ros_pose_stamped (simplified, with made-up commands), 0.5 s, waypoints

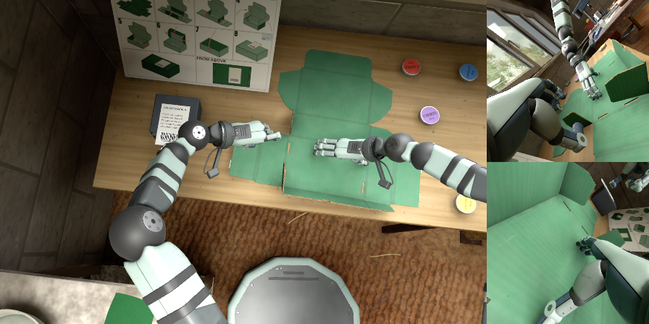R 538 -63 -2, 3 0 -100, 22 98 1, 81, tips 13 -31 89, 18 110 89, 3 111 90, -11 111 87. L 549 153 112, 9 -46 -89, -16 87 -46, 31, tips 13 -9 91, 13 -69 91, 5 -36 63, -8 -34 56. Base. Camera 283 216 1040, 22 -1 -97, 1 -100 1
right_pose: {position: {x: 0.5378, y: -0.0631, z: -0.0018}, orientation: {x: 0.111, y: 0.994, z: 0.001, w: 0.014}}
right_gripper: {position: 0.0806}
right_thumb: {thumb_x: 0.0130, thumb_y: -0.0313, thumb_z: 0.0890}
right_index: {index_x: 0.0180, index_y: 0.1098, index_z: 0.0892}
right_middle: {middle_x: 0.0034, middle_y: 0.1112, middle_z: 0.0902}
right_ring: {ring_x: -0.0107, ring_y: 0.1108, ring_z: 0.0874}
left_pose: {position: {x: 0.5490, y: 0.1535, z: 0.1120}, orientation: {x: -0.088, y: 0.967, z: -0.238, w: 0.025}}
left_gripper: {position: 0.0313}
left_thumb: {thumb_x: 0.0128, thumb_y: -0.0090, thumb_z: 0.0909}
left_index: {index_x: 0.0132, index_y: -0.0693, index_z: 0.0909}
left_middle: {middle_x: 0.0052, middle_y: -0.0365, middle_z: 0.0627}
left_ring: {ring_x: -0.0083, ring_y: -0.0340, ring_z: 0.0556}
base: {forward: 0.0000, left: 0.0000, turn_left: 0.000}

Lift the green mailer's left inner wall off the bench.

right_pose: {position: {x: 0.5329, y: -0.0660, z: -0.0171}, orientation: {x: 0.109, y: 0.993, z: -0.035, w: -0.001}}
right_thumb: {thumb_x: 0.0130, thumb_y: -0.0305, thumb_z: 0.0886}
right_index: {index_x: 0.0180, index_y: 0.1095, index_z: 0.0900}
right_middle: {middle_x: 0.0032, middle_y: 0.0990, middle_z: 0.0989}
right_ring: {ring_x: -0.0106, ring_y: 0.1103, ring_z: 0.0881}
left_pose: {position: {x: 0.5599, y: 0.2113, z: 0.0546}, orientation: {x: -0.090, y: 0.993, z: -0.082, w: 0.009}}
left_gripper: {position: 0.0308}
left_thumb: {thumb_x: 0.0130, thumb_y: -0.0090, thumb_z: 0.0903}
left_index: {index_x: 0.0132, index_y: -0.0694, index_z: 0.0910}
left_middle: {middle_x: 0.0051, middle_y: -0.0364, middle_z: 0.0632}
left_ring: {ring_x: -0.0083, ring_y: -0.0343, ring_z: 0.0551}
